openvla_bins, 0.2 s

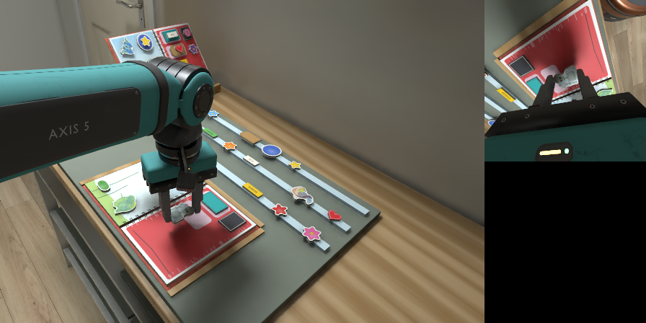R -107 85 586, -8 81 59, -88 22 -42, 44. Camera 492, 9 -81 -59

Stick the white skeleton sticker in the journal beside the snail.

103 135 125 128 128 128 78
